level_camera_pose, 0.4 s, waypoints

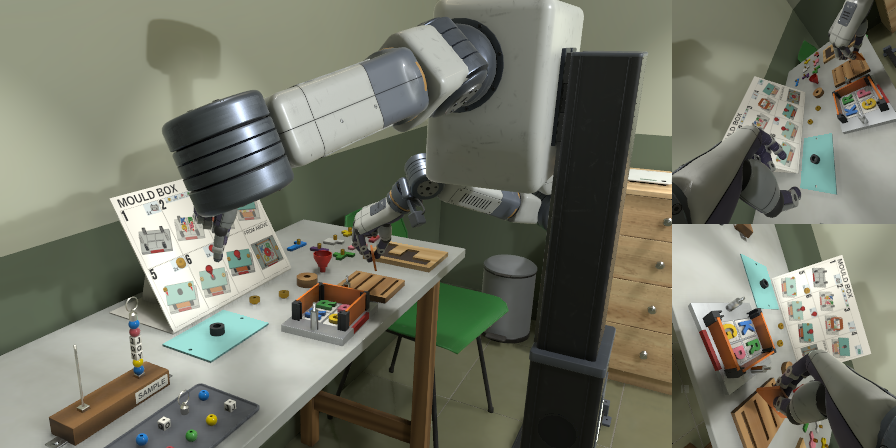R 83 447 1218, 6 92 39, -100 4 6, 1, tips 15 39 124, 24 53 126, 7 56 126, -10 40 61, -21 40 55. L -197 342 964, -17 98 10, 3 11 -99, 27, tips 16 -18 124, 15 -76 126, 6 -43 74, -9 -40 66, -21 -39 60. Base. Camera 574, 0 30 95, 100 -1 0
R521612555506592539400504506001t500500500i500500500m500500500r500500500l500500500 L451585491483598510503511401027t500500500i500500500m500500500r500500500l500500500 B500500500

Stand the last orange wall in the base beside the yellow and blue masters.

R510610538482594530413499450000t501509497i499496499m500496499r500501497l500500497 L451586491t500499500r500501500
